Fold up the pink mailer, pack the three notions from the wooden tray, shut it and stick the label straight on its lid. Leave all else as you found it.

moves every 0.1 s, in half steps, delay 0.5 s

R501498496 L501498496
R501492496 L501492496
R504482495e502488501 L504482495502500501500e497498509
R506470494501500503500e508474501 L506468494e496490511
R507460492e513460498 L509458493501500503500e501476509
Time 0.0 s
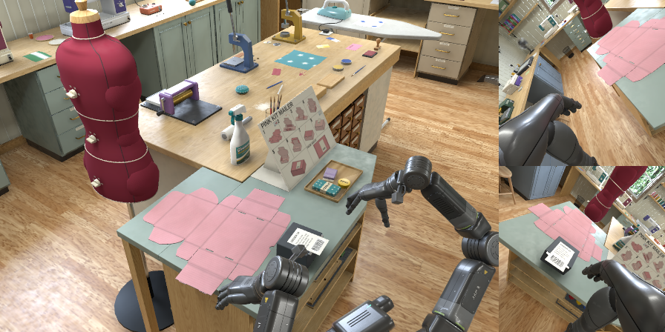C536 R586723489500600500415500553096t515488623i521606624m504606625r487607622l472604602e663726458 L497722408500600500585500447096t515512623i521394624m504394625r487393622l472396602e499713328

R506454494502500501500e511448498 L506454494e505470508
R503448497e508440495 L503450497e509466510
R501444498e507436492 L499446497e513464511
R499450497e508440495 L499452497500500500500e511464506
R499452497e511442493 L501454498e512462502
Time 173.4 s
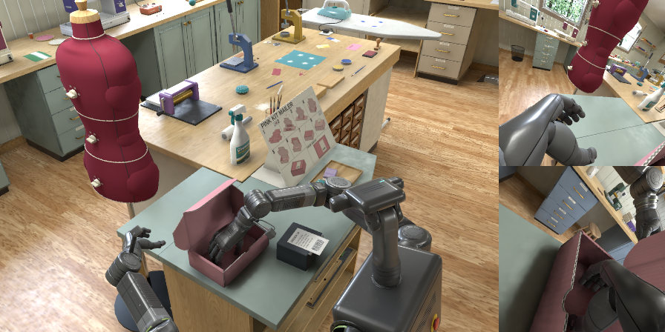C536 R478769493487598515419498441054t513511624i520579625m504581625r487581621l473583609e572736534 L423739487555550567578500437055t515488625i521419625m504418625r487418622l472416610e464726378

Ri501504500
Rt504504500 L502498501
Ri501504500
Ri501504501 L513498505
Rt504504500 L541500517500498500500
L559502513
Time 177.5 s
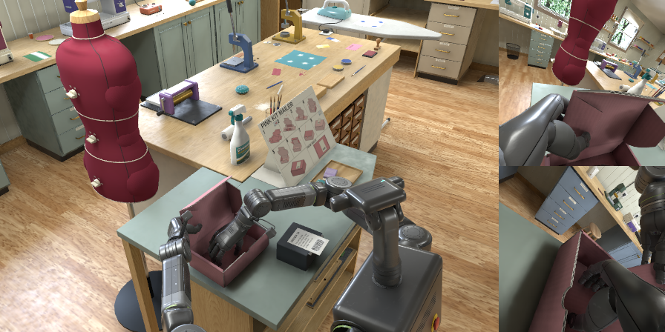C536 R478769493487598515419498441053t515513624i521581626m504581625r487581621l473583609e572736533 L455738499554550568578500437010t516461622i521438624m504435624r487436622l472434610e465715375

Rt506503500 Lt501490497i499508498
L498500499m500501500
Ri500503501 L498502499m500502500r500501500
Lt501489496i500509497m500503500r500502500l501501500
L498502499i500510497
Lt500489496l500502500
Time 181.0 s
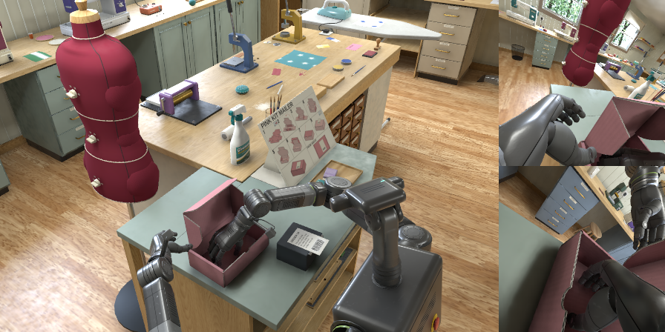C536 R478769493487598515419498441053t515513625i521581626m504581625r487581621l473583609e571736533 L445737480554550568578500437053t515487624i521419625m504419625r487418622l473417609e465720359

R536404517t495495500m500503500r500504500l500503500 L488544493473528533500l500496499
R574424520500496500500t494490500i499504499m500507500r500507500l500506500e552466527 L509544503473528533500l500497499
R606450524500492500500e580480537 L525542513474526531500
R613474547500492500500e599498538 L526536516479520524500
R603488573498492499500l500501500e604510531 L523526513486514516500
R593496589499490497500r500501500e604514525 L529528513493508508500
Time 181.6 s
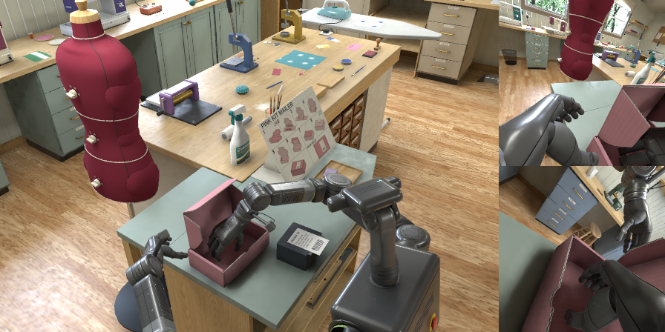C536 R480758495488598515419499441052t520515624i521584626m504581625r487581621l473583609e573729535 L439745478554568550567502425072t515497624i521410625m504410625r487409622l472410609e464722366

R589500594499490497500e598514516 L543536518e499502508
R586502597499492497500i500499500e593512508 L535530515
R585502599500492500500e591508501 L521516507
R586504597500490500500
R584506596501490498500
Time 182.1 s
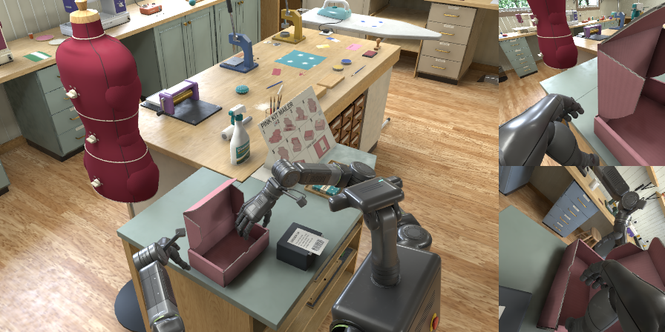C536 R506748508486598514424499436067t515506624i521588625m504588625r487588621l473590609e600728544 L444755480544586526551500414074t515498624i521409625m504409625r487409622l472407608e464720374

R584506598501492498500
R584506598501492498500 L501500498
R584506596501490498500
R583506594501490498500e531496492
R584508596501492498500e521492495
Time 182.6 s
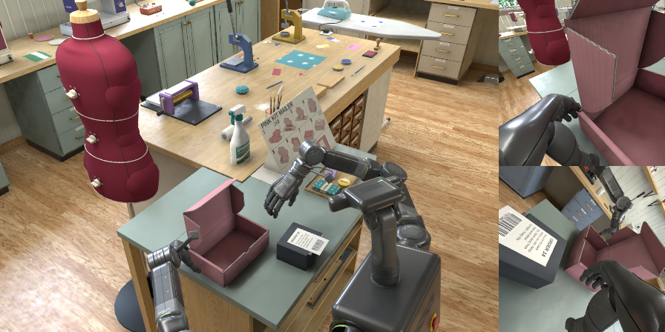C536 R530748534485598513430499429067t515506624i521587625m504588625r487588621l473590609e624731544 L451761483543586525550500413074t515498624i521409625m504409625r487409622l472407608e464720374

R582510596501492498500e510494497
R579522592500492500500
R575534587501492498500
R558532568501492498500
R538524543
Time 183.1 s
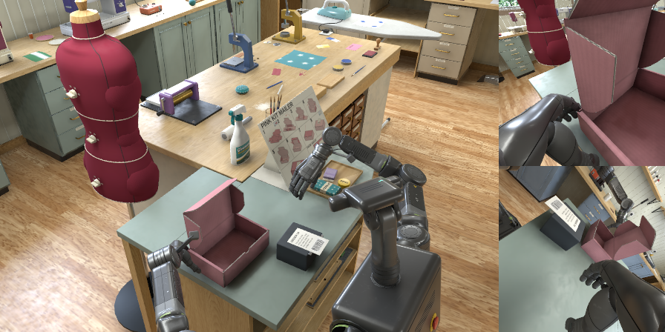C536 R553750561484598511436499423067t515506624i521587625m504588625r487588621l473590609e636730541 L451761483543586525550500413074t515498624i521409625m504409625r487409622l472407608e464720374

R518512519
hold
hold
hold
R501498498
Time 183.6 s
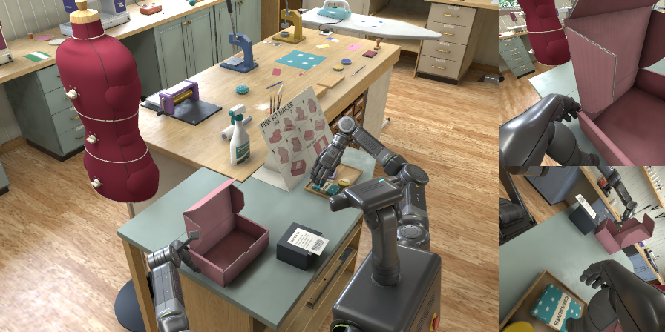C536 R573758583483598509442497419067t515506624i521587625m504588625r487588621l473590609e635731542 L451762483543586525550500413074t515498624i521409625m504409625r487409622l472407608e464720374

hold
L501498496
hold
hold
hold
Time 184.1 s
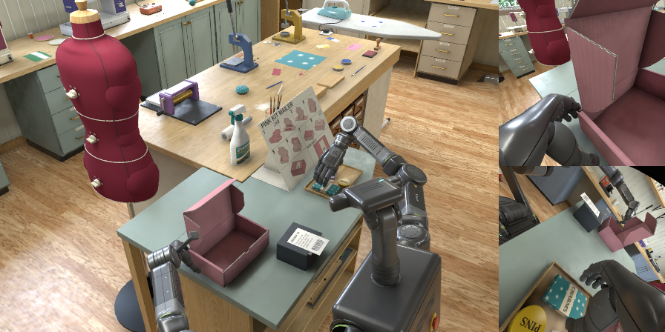C536 R574759585484598510442499419067t515506624i521587625m504588625r487588621l473590609e634731542 L451762483544586525550500413074t515498624i521409625m504409625r487409622l472407608e464720374

hold
Re502484501
hold
R501496498e505478498
Re502474501
R501496498
Re500484500
Re500480500
Re500478500
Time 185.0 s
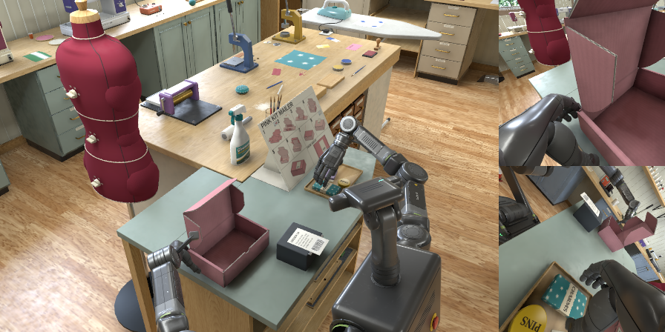C536 R574759585484598510442499419067t515506624i521587625m504588625r487588621l473590609e635727541 L451761483544586525550500413074t515498624i521409625m504409625r487409622l472407608e464720374

hold
Re498480499
Re498476499
Re496476499 Le499500504
Re498482499
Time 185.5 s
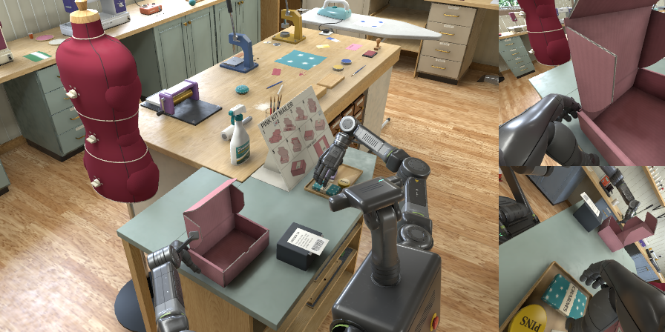C536 R574759585484598510442499419067t515506624i521587625m504588625r487588621l473590609e636722541 L451762483544586525550500413074t515498624i521409625m504409625r487409622l472407608e464720374

Re496480499 Le499504502
hold
hold
hold
hold
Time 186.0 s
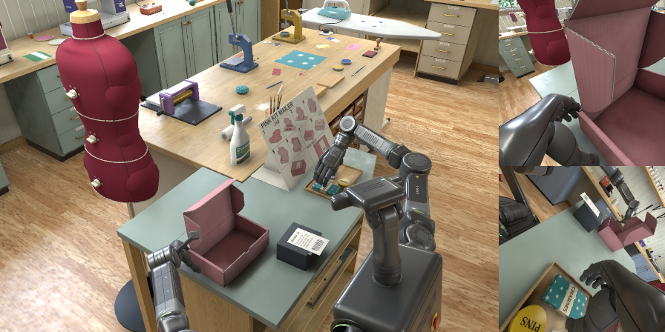C536 R574759585484598510442499419067t515506624i521587625m504588625r487588621l473590609e637717540 L451762483544586525550500413074t515498624i521409625m504409625r487409622l472407608e464720374

hold
R499518497
R498538499
R501534498500498500500
R501518498
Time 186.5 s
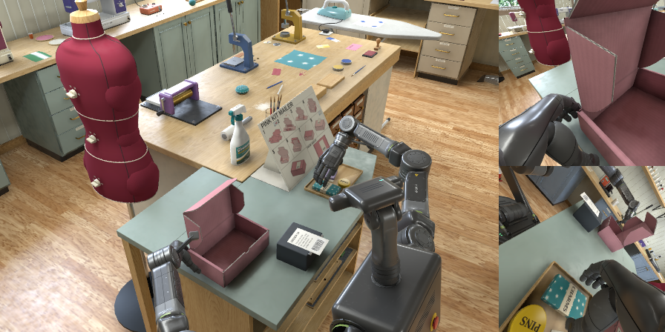C536 R574759585484598510442499419067t515506624i521587625m504588625r487588621l473590609e636715540 L451761483544586525550500413074t515498624i521409625m504409625r487409622l472407608e464720374

R499508497
R501504496e498512499
R501502496
R503502499
R502500501
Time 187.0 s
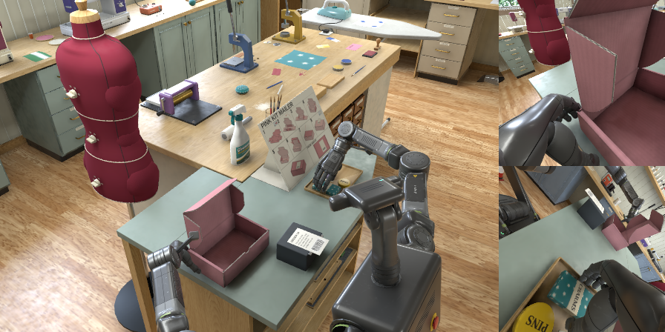C536 R574766585484598510443499418067t515506624i521587625m504588625r487588621l473590609e636717540 L451762483544586525550500413074t515498624i521409625m504409625r487409622l472407608e464720374

R502502501
R501504498
R499506496
hold
hold
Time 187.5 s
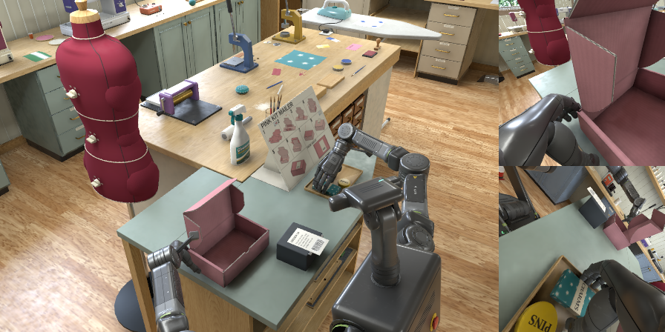C536 R574767586484598510443499418067t515506624i521587625m504588625r487588621l473590609e636719541 L451761483544586525550500413074t515498624i521409625m504409625r487409622l472407608e464720374

Rt500505500i501497500m500497500r500497500l500498500
Rt500507500i501494500m500495500r500495500l500496500
Rm500495500r500495500l500496500
Rt500506500i500494500m500495500r500495500l499495500
Rt500505500i500495500m500495500r500495500l499495500
Rt500500501i500495500m500499500r500495500l500495500
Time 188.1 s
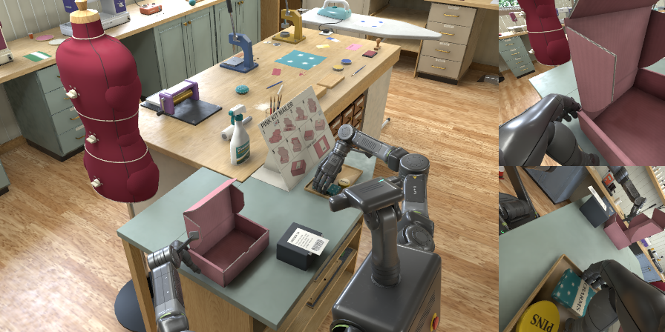C536 R574769585483598510443498418067t515505624i520587625m504588625r487588621l473590609e636719541 L451762483544586525550500413074t515498624i521409625m504409625r487409622l472407608e464720374

Ri500495500m500501500r500495500l500495500
Rt500503500i500499500m500499500r501500500l500497500
Rt501510499i500498500m500497500r500499500
Rt501516499i500495500m500496500
R503498499t501516498i500493499m500496499
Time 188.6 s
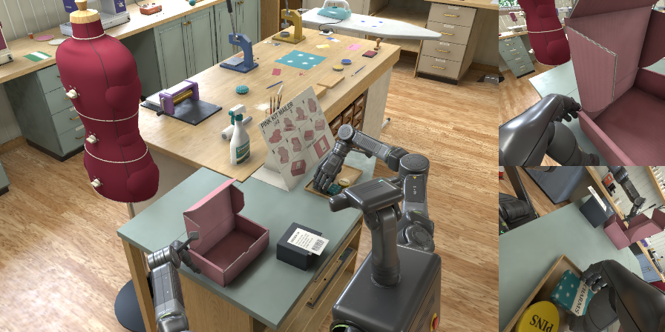C536 R574768585483598510443498418056t515511624i521582625m504581625r487581621l472582609e636719541 L451762483544586525550500413074t515498624i521409625m504409625r487409622l472407608e464720374

R501488498t501516498i500491499m500495499l500499500
R501474498m500494499
R499454496
R499444496
R501460496
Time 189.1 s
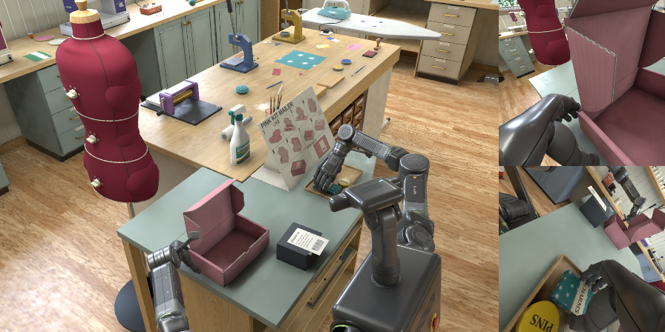C536 R574768586483598510443498418054t515513624i521582625m504581626r487581622l472578609e636719541 L451762483544586525550500413074t515498624i521409625m504409625r487409622l472407608e464720374

hold
R501496498
hold
hold
hold
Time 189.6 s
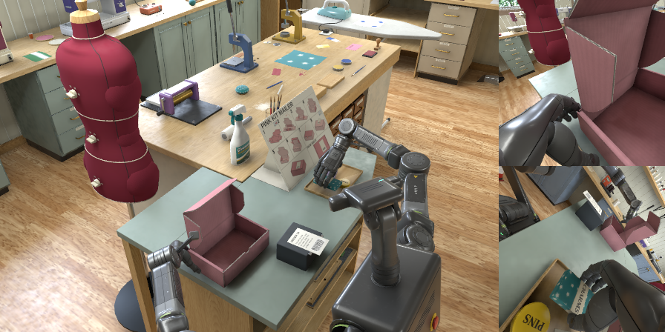C536 R574759586483598510443498418053t515513624i521581625m504581625r487581622l473577609e636717541 L451761483544586525550500413074t515498624i521409625m504409625r487409622l472407608e464720374

R499496496
R500494494
Rt499515498r501497500
hold
hold
R472470465
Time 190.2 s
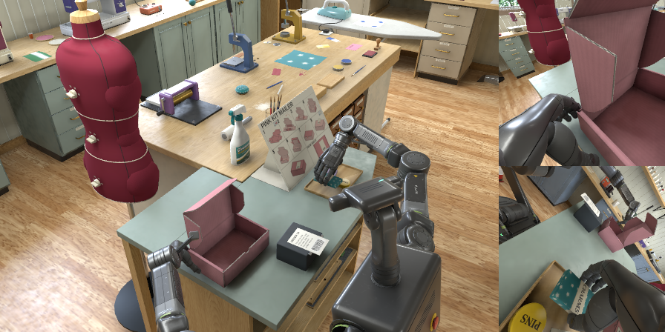C536 R574759585484598510443499418053t515513624i521581625m504581625r487581622l473577609e636717541 L451762483544586525550500413074t515498624i521409625m504409625r487409622l472407608e464720374

R442446430500502500500
R429442415e504482495
R429458413500502500500e499478496
R424474409500502500500
R423488406500502500500
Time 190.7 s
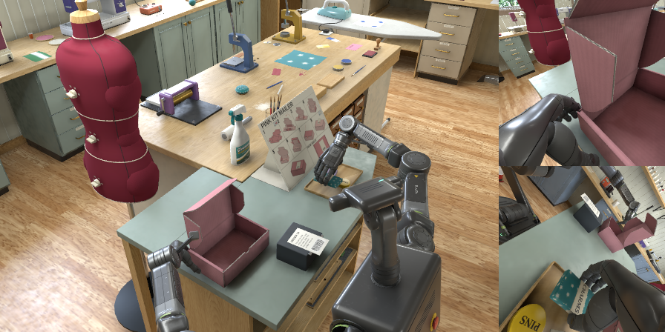C536 R572757583484598509443498418053t515513624i521581625m504581625r488580622l473577609e637717540 L451762483544586525550500413074t515498624i521409625m504409625r487409622l472407608e464720374

R425496407
R424496404499502502500e471482504
R424496404e464478504
R424494404499502502500e454476505
R424496404e444470503
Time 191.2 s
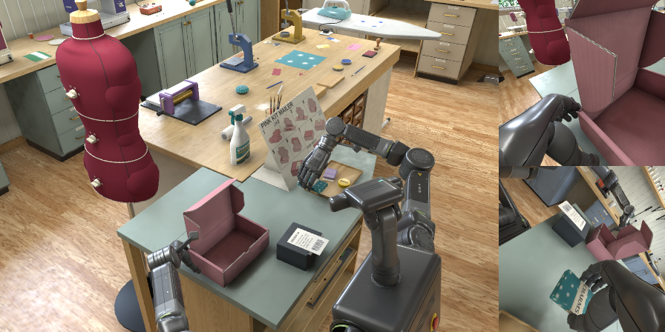C536 R551747559485598511441500419053t515513624i521581625m504581625r488580622l473577609e636713540 L451762483544586525550500413074t515498624i521409625m504409625r487409622l472407608e464720374

R422496404500502500500
R423496406
R421498406499502502500e423472496
R421498406e421466489
R421498406e413464481
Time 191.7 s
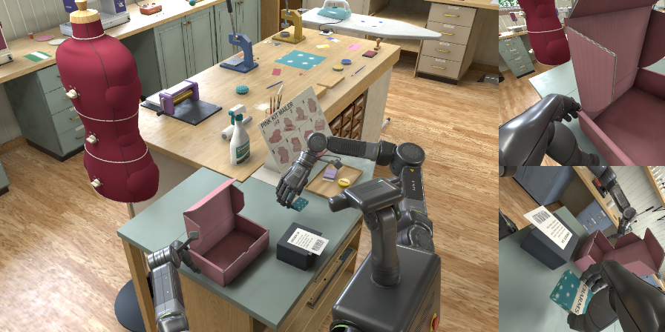C536 R530747534485598511440499420053t515513624i521581625m504581625r488580622l473577609e626706541 L451762483544586525550500413074t515498624i521409625m504409625r487409622l472407608e464720374

R421496408499502502500e411468476
R420496409e403472469
R417498413499502502500e401476462
R411502423e397486456
R397508454e395504456
